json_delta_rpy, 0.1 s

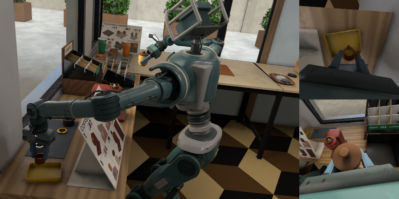R 431 -244 306, 54 54 -64, 70 -71 0, 57. L 395 558 84, 1 0 -100, 95 31 1, 40. Base. Camera -373 1207 794, 40 -82 -41, -87 -48 11

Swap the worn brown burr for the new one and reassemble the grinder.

{"right": {"grip": 0.38}, "left": {"position": {"x": 0.0, "y": 0.0, "z": -10.8}, "grip": 0.23}}
